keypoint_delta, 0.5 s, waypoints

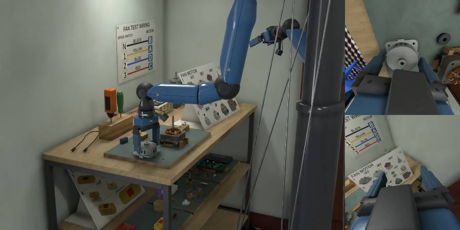R 423 309 2238, -43 42 80, 88 0 47, 94. L -104 657 1763, 0 100 0, 67 0 74, 94. Base. Camera 713, 0 29 96, 100 0 0

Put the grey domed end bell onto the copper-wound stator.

R500500500 L500504500473500471527500530 B500500500
